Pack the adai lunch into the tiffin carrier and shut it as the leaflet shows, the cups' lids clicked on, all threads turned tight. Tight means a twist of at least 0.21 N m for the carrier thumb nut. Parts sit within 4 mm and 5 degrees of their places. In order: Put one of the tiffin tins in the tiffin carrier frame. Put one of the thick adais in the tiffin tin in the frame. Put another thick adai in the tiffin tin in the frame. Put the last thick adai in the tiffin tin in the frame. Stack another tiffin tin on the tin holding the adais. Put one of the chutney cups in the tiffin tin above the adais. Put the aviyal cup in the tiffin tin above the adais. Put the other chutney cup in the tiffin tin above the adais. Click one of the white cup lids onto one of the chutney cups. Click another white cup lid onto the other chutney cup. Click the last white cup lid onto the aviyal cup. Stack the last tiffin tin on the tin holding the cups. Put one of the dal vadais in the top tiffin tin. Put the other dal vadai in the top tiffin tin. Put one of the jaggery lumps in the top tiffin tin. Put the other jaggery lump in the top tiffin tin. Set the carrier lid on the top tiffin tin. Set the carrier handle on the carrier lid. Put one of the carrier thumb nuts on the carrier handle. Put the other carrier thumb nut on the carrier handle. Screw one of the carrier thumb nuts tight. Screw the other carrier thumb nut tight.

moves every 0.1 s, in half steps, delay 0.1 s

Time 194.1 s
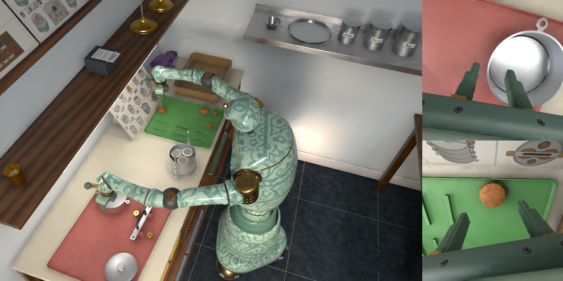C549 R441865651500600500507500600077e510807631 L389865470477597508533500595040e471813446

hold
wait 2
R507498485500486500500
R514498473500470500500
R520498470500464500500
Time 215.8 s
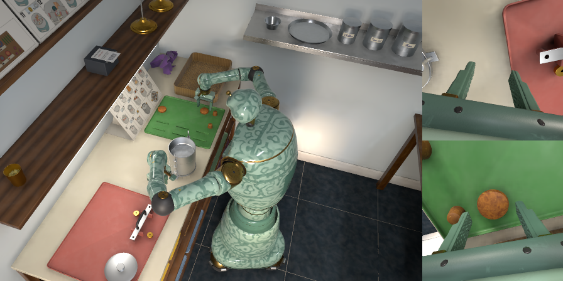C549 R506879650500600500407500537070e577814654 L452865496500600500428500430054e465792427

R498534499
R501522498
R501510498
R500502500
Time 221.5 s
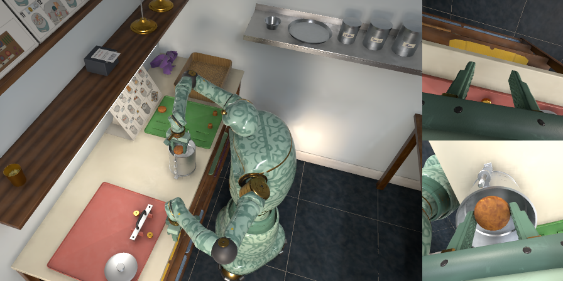C549 R472844536500600500407500537052e485786607 L476865434500600500473500404054e522792381

hold
hold
R501500498
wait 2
R500498500
hold
R502506501
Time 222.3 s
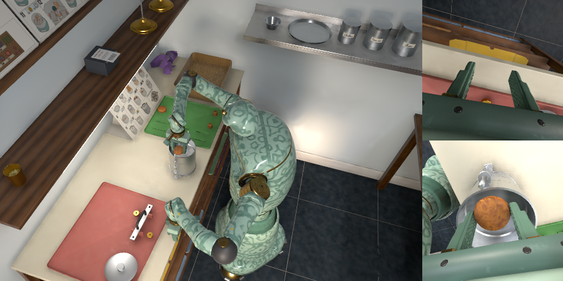C549 R472843536500600500407500537052e485786607 L476865434500600500473500404054e522792381

R505520504
R506540505
R503556503
R503556500
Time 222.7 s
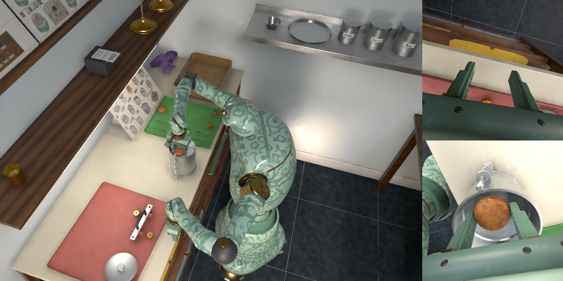C549 R473850536500600500407500537052e485789607 L476865434500600500473500404054e522792381

R503542500
R503524500
hold
R500500500
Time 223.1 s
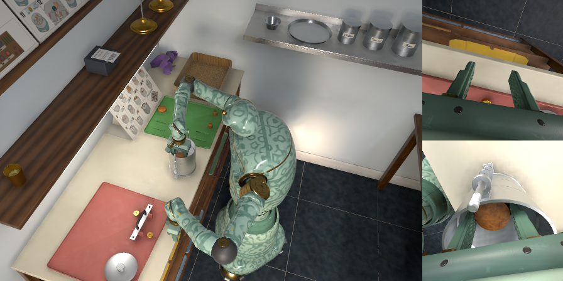C549 R473858536500600500407500537052e483795607 L476865434500600500473500404054e522792381

hold
hold
R500500500500502500509
hold
R502500501500500500500
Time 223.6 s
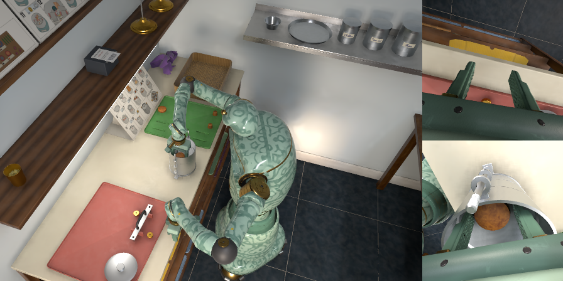C549 R473858536500600500407500537061e483795607 L476865434500600500473500404054e522792381

hold
R500478500
R500442500
R499414507
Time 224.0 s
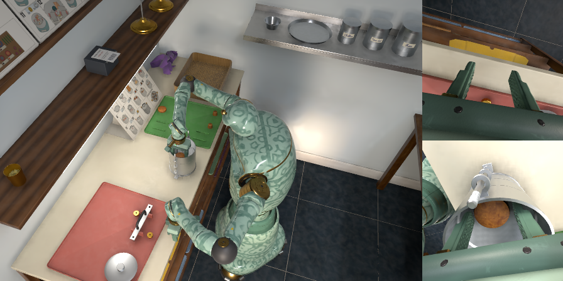C549 R472852536500600500407500537061e484791607 L476865434500600500473500404054e522792381

R498404519
R489418542500500500515
R480448572
R474484592
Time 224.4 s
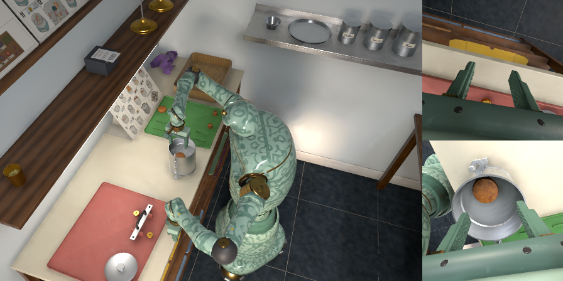C549 R470836545500600499407500537076e491783614 L476865433500600500473500404054e522792381

R472512601
R473530599
R473536599
R474538598
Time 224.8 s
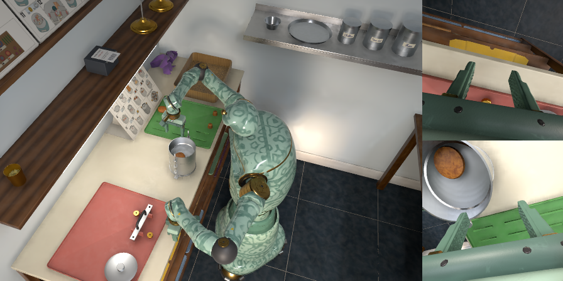C549 R465840563500600499407500537076e498788625 L476865434500600500473500404054e522792381

R474540598
R473540599
R471540598
R473538596
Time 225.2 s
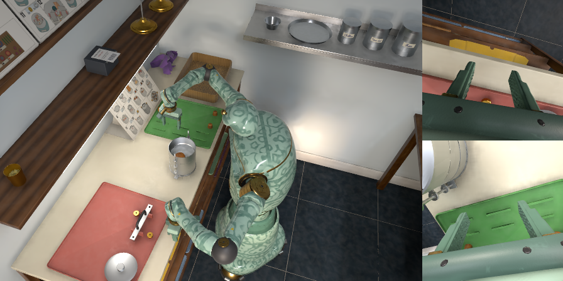C549 R458849587500600499407501537076e510798637 L476865434500600500473500404054e522792381

R473538596
R473538599
R473538599
R471538598
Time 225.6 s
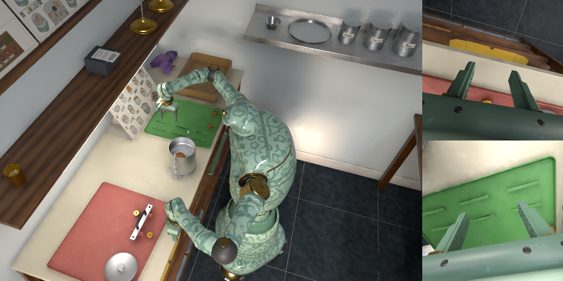C549 R453857607501600499407501537076e517803641 L476865434500600500473500404054e522792381

R471540598
R471540598502502501500
R473538596
R473538596
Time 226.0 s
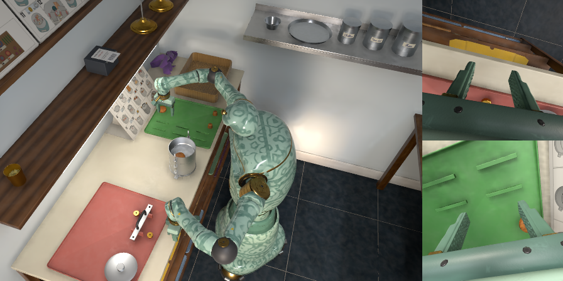C549 R448865626501600499407501538076e518806641 L476865434500600500473500404054e522792381

R471538595
R471538592
R475534583
R482524560
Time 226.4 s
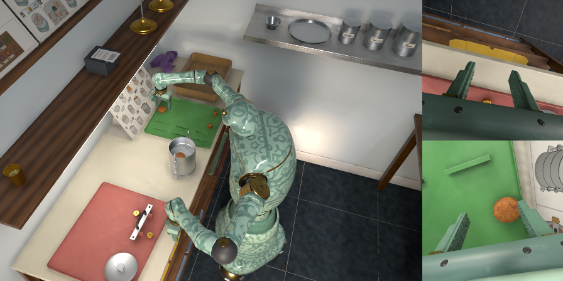C549 R442873646501600499407502538076e514810639 L476865434500600500473500404054e522792381

R492510529
hold
hold
hold
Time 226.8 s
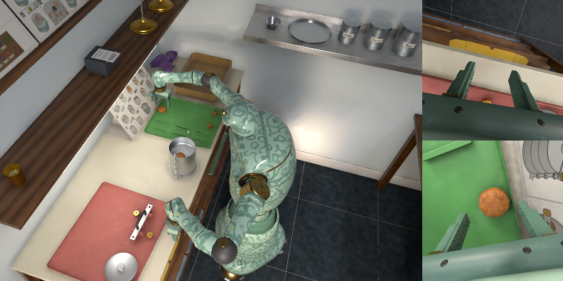C549 R441875652501600500407501538076e510811637 L476865434500600500473500404054e522792381

hold
hold
R498500499
hold
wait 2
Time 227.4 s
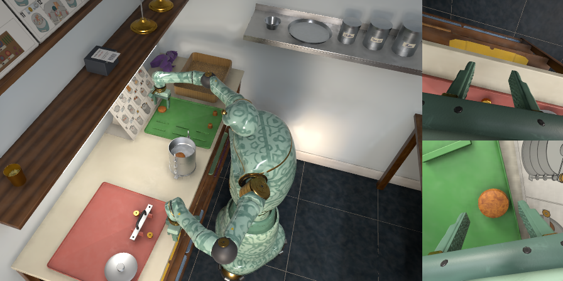C549 R440875651501600500407501538076e510812637 L476865434500600500473500404054e522792381

R500498500499516502500e502492501
R500498500499532502500
R500498500500538500500
R500500500500540500500
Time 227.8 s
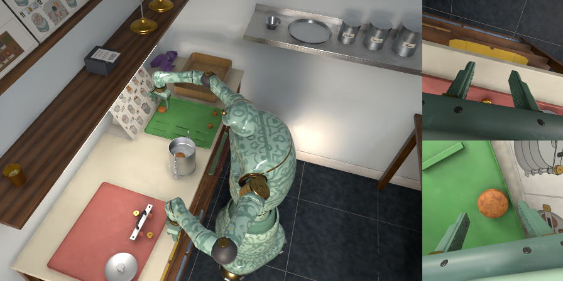C549 R440875651500600500414500551076e510811637 L476865434500600500473500404054e522792381

R500500500500540500500
R502500501500540500500
R502498501500538500500
R500498500500538500500
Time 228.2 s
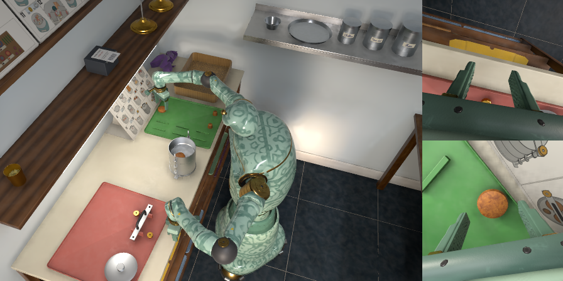C549 R440875652500600500432500574076e510810637 L476865434500600500473500404054e522792381

R501500498500538500500
R501500498500538500500
R500498500500538500500
R500498500500538500500
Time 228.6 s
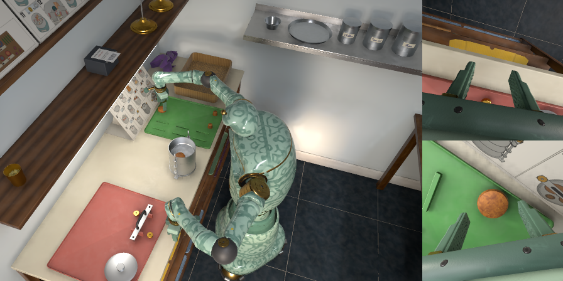C549 R440875651500600500459500591076e510810637 L476865434500600500473500404054e522792381

R500500500500540500500
R502500501500538500500
R502500501500538500500
R500500500500536500500e498492499
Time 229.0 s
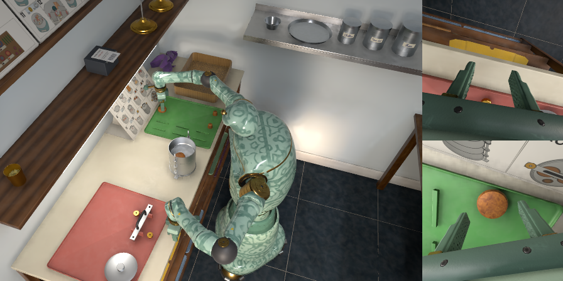C549 R440875652500600500483500599076e510810637 L476865434500600500473500404054e522792381

R500498500500522500500
R500498500500508500500
hold
hold
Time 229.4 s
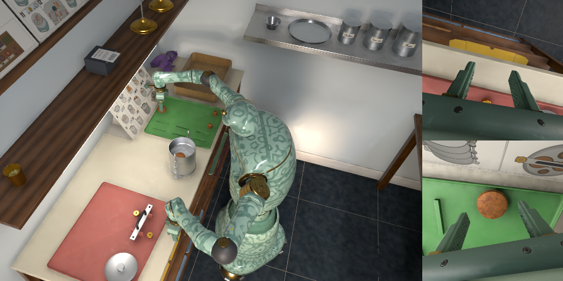C549 R440875652500600500497500600076e510809637 L476865434500600500473500404054e522792381

R501516498500500500494
R503532497
R501536498
R500532500
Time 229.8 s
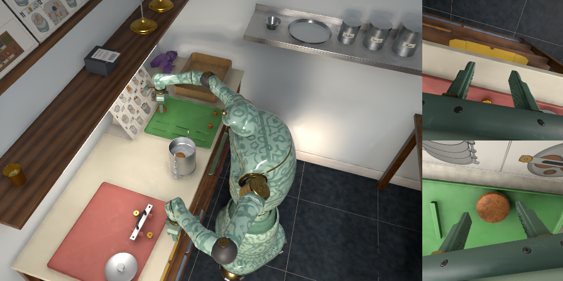C549 R440881651500600500497500600070e509811636 L476865434500600500473500404054e522792381

R502520501
R503510500
hold
R500500500
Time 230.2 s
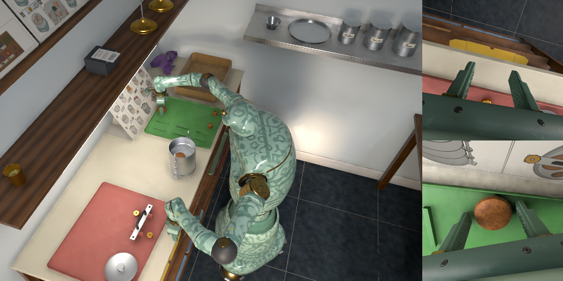C549 R440884651500600500497500600070e509812636 L476865434500600500473500404054e522792381

R500500500
R501500498498500499480
hold
R500498500
hold
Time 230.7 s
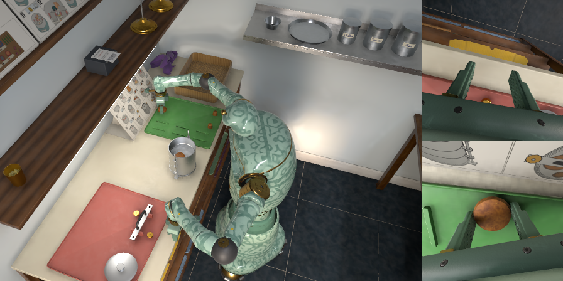C549 R440884651500600500497500600053e508812635 L476865434500600500473500404054e522792381

R501478496502496501500
R505444488502492501500
R509426466500484500500
R516430433500476500500
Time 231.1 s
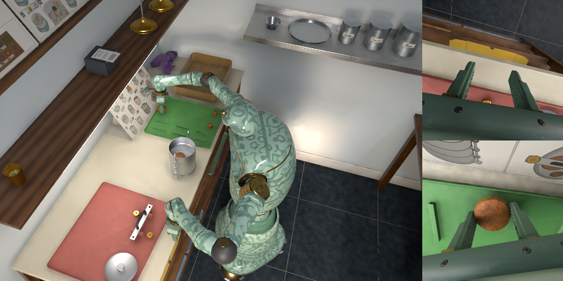C549 R440877650500600500493499600052e511809638 L476865434500600500473500404054e522792381

R521444408500470500500
R523454400498470499500
R525456397498470499500e509480505
R525458397498468499500
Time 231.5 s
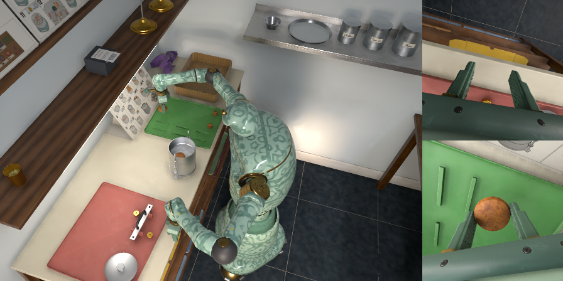C549 R443867633499600501475499597052e515806640 L476865434500600500473500404054e522792381

R525458397498468499500
R525460394498468499500
R524460395498468499500
R524458395498468499500
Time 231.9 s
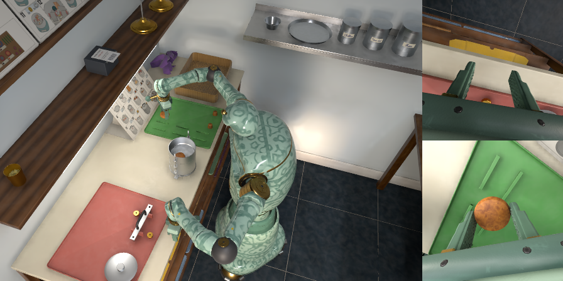C549 R449857609499600501451499587052e514802639 L476865434500600500473500404054e522792381

R524458395500470497500
R524458395500470497500
R525458394498468499500
R525458397498468499500e458468466
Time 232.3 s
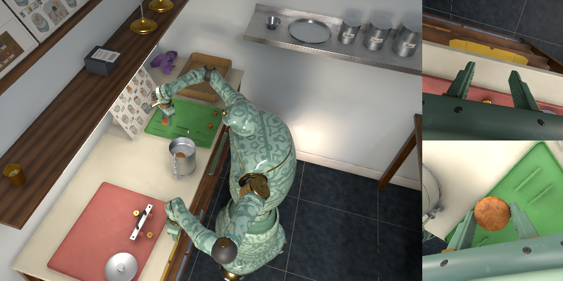C549 R453848587500600501433499574052e506797634 L476865434500600500473500404054e522792381

R533462397498468499500e458464460
R541470399498468499500
R556480406498470499500
R571494416498470499500
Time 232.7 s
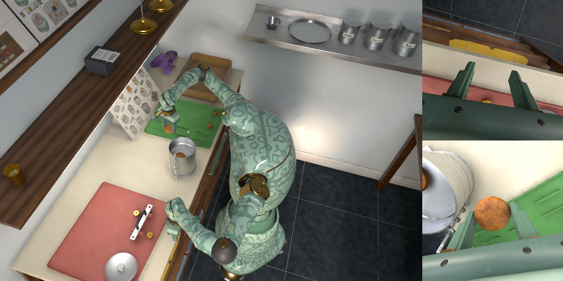C549 R461841566500600500418500557052e498791626 L476865433500600500473500404054e522792381

R578504430500470500500
R579514448500472500500
R562514468498480499500
R531508487
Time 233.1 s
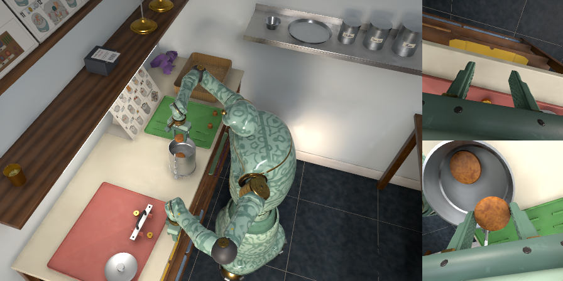C549 R476843552499600501408499539052e495789622 L476865433500600500473500404054e522792381

R510502498
hold
hold
hold
hold
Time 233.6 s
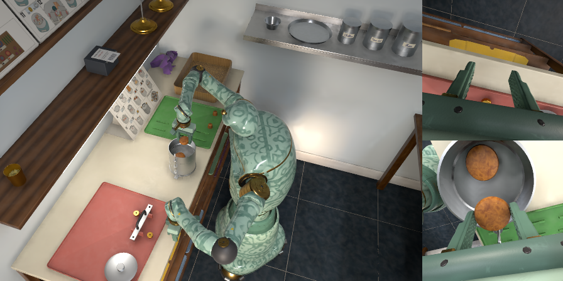C549 R478843552500600500407500537052e495790622 L476865434500600500473500404054e522792381

R503500500
hold
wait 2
R503516500
R503534500
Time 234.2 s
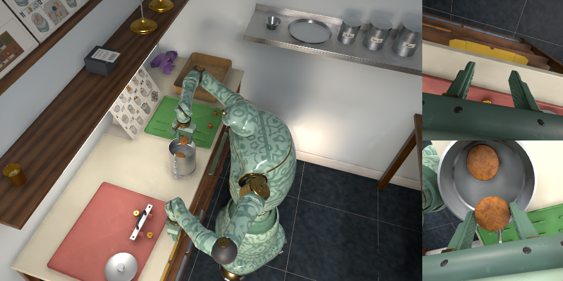C549 R478844552500600500407500537052e495790622 L476865434500600500473500404054e522792381

R503552500
R500558500
R500548500
R502532501
